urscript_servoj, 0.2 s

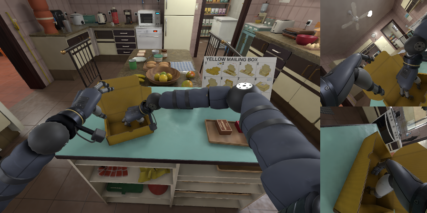R joints 87 31 -105 85 86 -30 -30, 625 -53 19, 38 -6 -92, 18 98 1, 43, tips 15 16 124, 22 72 124, 6 77 125, -10 40 66, -21 39 60. L joints 46 34 -45 126 13 -55 41, 566 38 229, 65 -32 -69, -58 37 -73, 96, tips 15 8 124, 24 -102 125, 6 -103 125, -10 -40 66, -22 -39 59. Torso joints 654. Base. Head -19 40. Camera 127 -27 536, 73 -25 -64, -32 -95 0
servoj([1.5125, 0.5413, -1.8333, 1.4899, 1.4942, -0.5225, -0.5238]) # right
rq_move(140) # right
set_thumb([0.015, 0.016, 0.124]) # right
set_index([0.022, 0.072, 0.124]) # right
set_middle([0.006, 0.077, 0.125]) # right
set_ring([-0.010, 0.040, 0.066]) # right
set_little([-0.021, 0.039, 0.060]) # right
servoj([0.8113, 0.5988, -0.7916, 2.1943, 0.2349, -0.9657, 0.7142]) # left
rq_move(0) # left
set_thumb([0.015, 0.008, 0.124]) # left
set_index([0.024, -0.102, 0.125]) # left
set_middle([0.006, -0.103, 0.125]) # left
set_ring([-0.010, -0.040, 0.066]) # left
set_little([-0.022, -0.039, 0.059]) # left
set_torso([0.654])
set_base([0.000, 0.000, 0.0000])
set_head([-0.3260, 0.6956])

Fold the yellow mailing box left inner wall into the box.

servoj([1.4983, 0.5232, -1.8452, 1.4588, 1.5001, -0.5353, -0.5394]) # right
rq_move(130) # right
set_thumb([0.015, 0.017, 0.124]) # right
set_index([0.025, 0.081, 0.126]) # right
set_middle([0.006, 0.078, 0.125]) # right
servoj([0.7898, 0.4007, -0.7852, 2.0475, -0.0829, -0.9993, 0.8039]) # left
set_index([0.024, -0.103, 0.125]) # left
set_ring([-0.010, -0.040, 0.065]) # left
set_little([-0.021, -0.039, 0.059]) # left
set_torso([0.653])
set_base([0.000, 0.000, -0.0004])
